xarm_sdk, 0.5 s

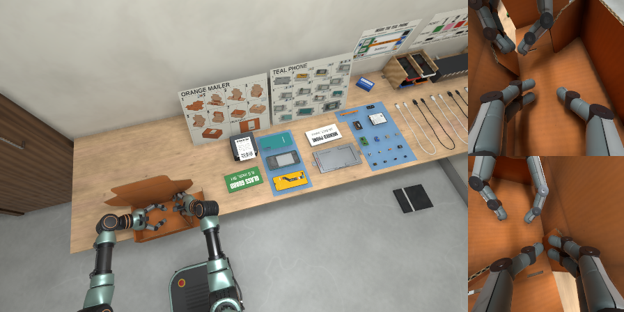R 502 -72 58, 42 60 -68, 89 -13 44, 6, tips 0 -13 146, 12 11 147, -12 9 146. L 467 9 25, 10 -71 -69, -95 14 -27, 32, tips 0 25 145, 12 -24 147, -12 -25 147. Base. Camera 221 -301 1094, 39 -7 -92, -24 -97 -3
right.set_servo_cartesian([501.9, -71.9, 58.2, 146.9, -36.0, 102.8])
right.set_gripper_position(40)
right.move_thumb(0.0, -12.6, 145.5)
right.move_index(11.5, 11.5, 146.7)
right.move_middle(-11.5, 9.5, 146.0)
left.set_servo_cartesian([466.8, 9.1, 24.9, -158.7, -41.9, -112.7])
left.set_gripper_position(217)
left.move_thumb(0.0, 24.9, 144.9)
left.move_index(11.5, -24.4, 146.5)
left.move_middle(-11.5, -24.6, 146.6)
base.move(0.0, 0.0, 0.0)

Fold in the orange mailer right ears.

right.set_servo_cartesian([483.4, -99.0, 94.7, 150.8, -35.0, 101.4])
right.set_gripper_position(54)
right.move_thumb(0.0, -12.0, 145.7)
right.move_index(11.5, 11.5, 146.9)
right.move_middle(-11.5, 11.8, 147.7)
left.set_servo_cartesian([465.6, 10.8, 12.7, -158.3, -40.8, -112.9])
left.set_gripper_position(281)
left.move_thumb(0.0, 34.6, 147.4)
left.move_index(11.5, -24.7, 146.4)
left.move_middle(-11.5, -24.5, 146.7)
base.move(0.1, 0.0, 0.0)
